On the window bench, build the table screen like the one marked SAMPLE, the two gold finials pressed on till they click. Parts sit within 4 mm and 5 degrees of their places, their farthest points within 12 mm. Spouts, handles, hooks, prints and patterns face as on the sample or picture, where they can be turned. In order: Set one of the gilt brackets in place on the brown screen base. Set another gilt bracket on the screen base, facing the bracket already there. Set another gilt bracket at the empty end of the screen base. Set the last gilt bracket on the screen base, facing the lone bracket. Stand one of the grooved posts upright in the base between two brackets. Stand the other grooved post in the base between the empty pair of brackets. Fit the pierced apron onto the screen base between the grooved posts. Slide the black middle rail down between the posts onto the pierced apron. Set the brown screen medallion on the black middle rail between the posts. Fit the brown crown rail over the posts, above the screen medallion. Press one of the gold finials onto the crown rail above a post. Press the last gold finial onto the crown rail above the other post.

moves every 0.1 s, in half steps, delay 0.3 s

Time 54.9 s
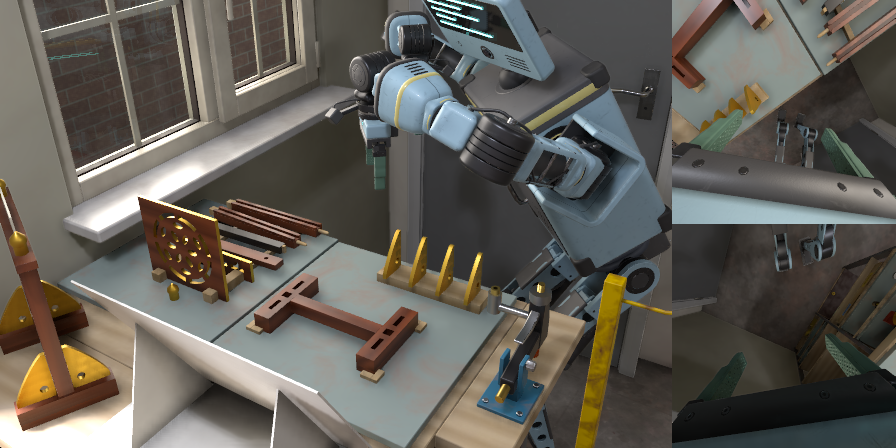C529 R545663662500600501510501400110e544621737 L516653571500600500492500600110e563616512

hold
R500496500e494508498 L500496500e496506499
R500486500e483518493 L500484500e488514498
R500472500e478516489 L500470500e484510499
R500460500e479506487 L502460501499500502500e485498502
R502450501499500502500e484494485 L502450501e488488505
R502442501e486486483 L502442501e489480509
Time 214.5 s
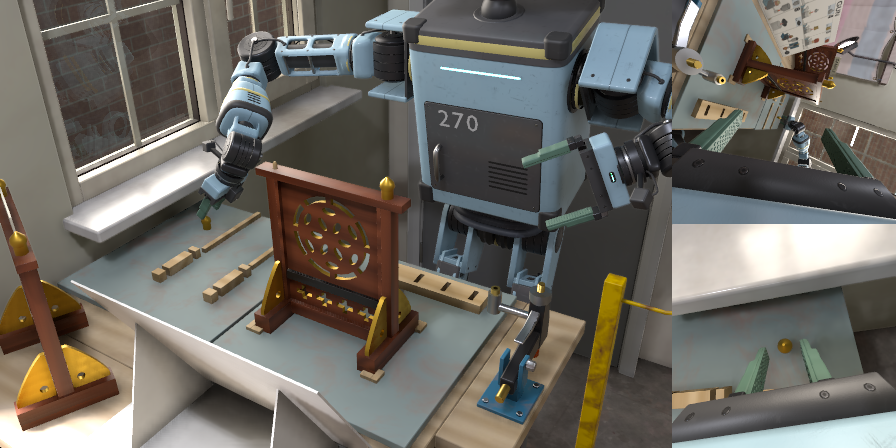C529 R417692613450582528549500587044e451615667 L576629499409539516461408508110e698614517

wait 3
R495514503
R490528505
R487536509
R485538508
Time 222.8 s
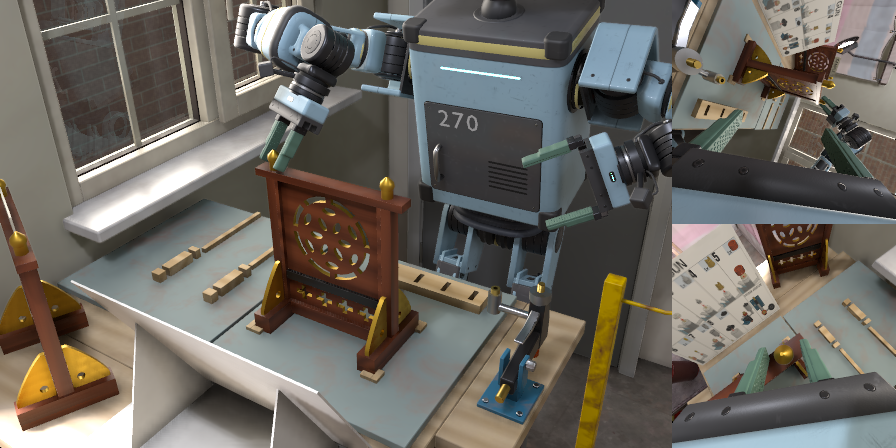C529 R468625526451582471449500586044e459585611 L576629499409539516461408508110e698614517

hold
hold
R500504500
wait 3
R499492502500500500536
R503480503
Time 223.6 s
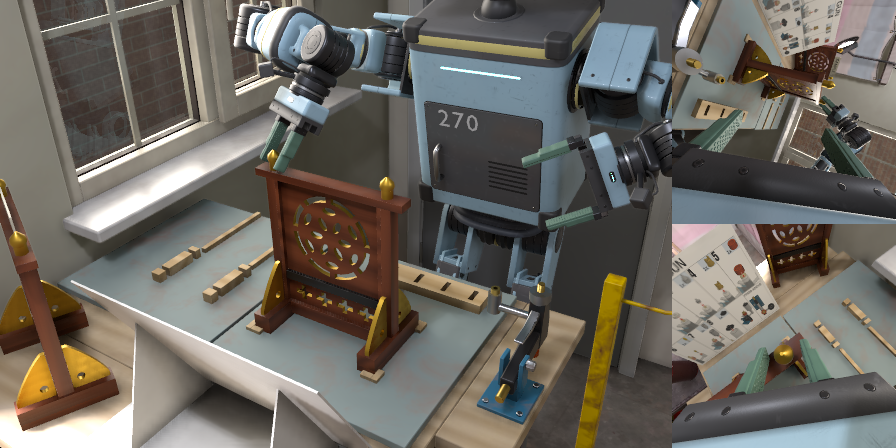C529 R468626526451582471449500586044e459585610 L576629499409539516461408508110e698614517

R507462504
R512450508
R513448527
R511454552
R511466581
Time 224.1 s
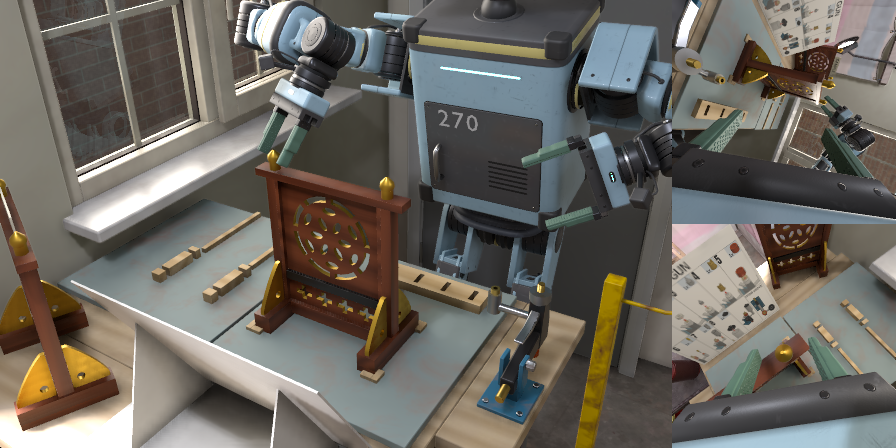C529 R469620527451582471449500586080e460582611 L576629499409539516461408508110e698614517

R510476597
R507482592e484492573
R507488573
R504494541
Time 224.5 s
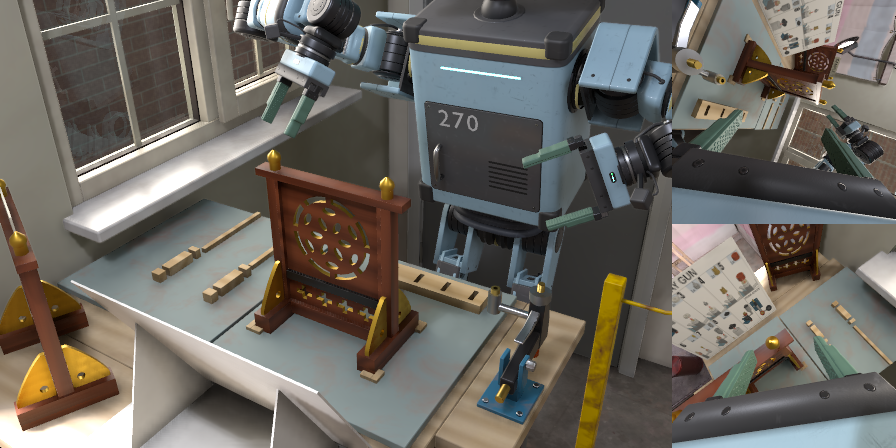C529 R472610540451582470449500586080e457579623 L576629499409539516461408508110e698614517

hold
hold
hold
hold
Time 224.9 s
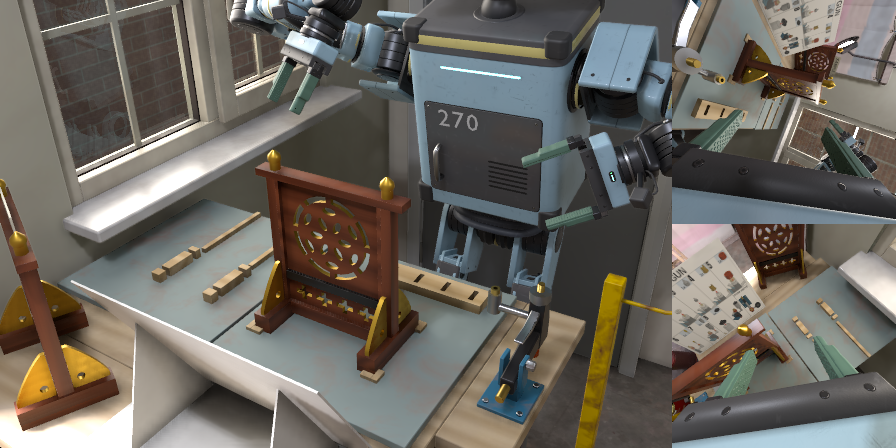C529 R473608554451582470449500586080e455578631 L576629499409539516461408508110e698614517

hold
hold
hold
hold
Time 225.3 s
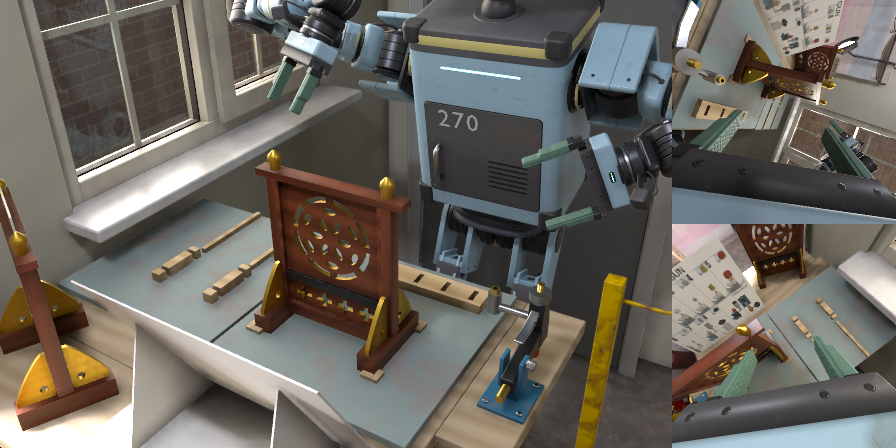C529 R473608553451582471449500586080e455578631 L576629499409539516461408508110e698614517

hold
hold
hold
hold
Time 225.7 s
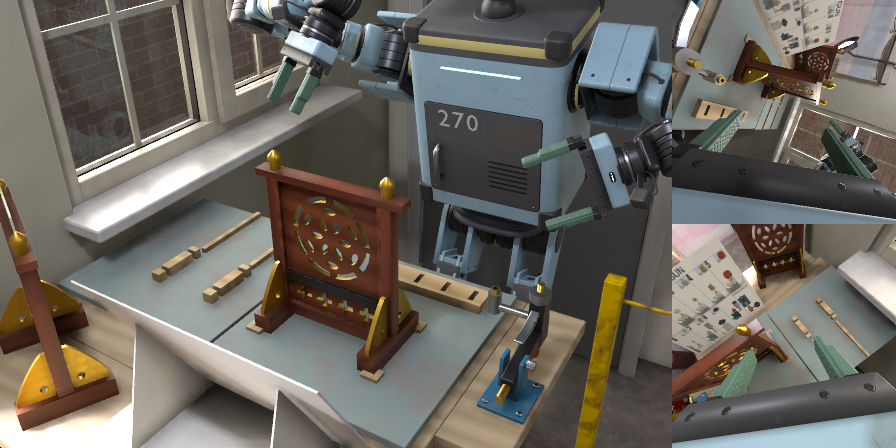C529 R473608553451582471449500586080e455578631 L576629499409539516461408508110e698614517

hold
hold
hold
hold
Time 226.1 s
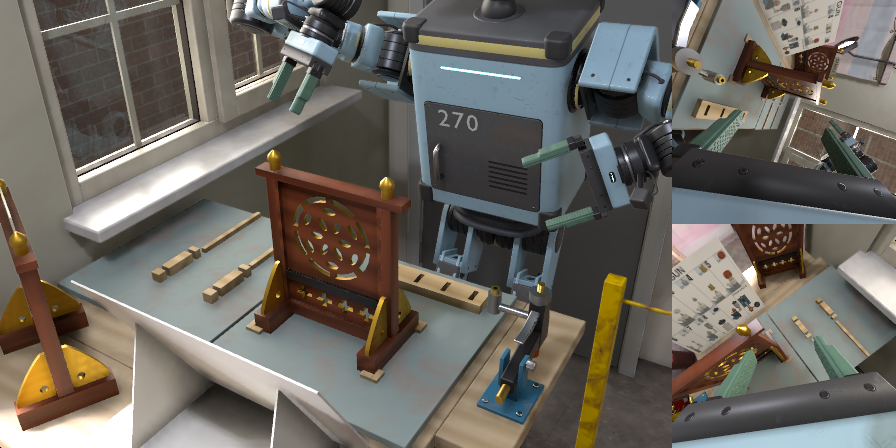C529 R473608553451582471449500586080e455578630 L576629499409539516461408508110e698614517

done
